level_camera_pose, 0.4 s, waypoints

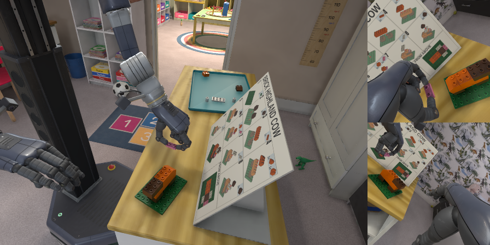R -250 385 283, 42 90 -14, 89 -44 -14, 96, tips 15 -12 123, 21 106 124, 4 106 125, -13 107 122, -28 104 102. L -9 428 443, 0 100 -2, -90 1 43, 16, tips 17 -25 107, 17 -67 108, 6 -45 62, -10 -43 55, -22 -42 51. Base. Camera 1311, 3 61 80, 100 -6 0
R438596321542590486589456486096t500500500i500500500m500500500r500500500l500500500 L498607361500600498410501543016t500500500i500500500m500500500r500500500l500500500 B500500500

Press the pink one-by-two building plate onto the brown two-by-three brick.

R438596321541590486589457486096 L488607338500600497414501551001t499495497i501507497l501500500
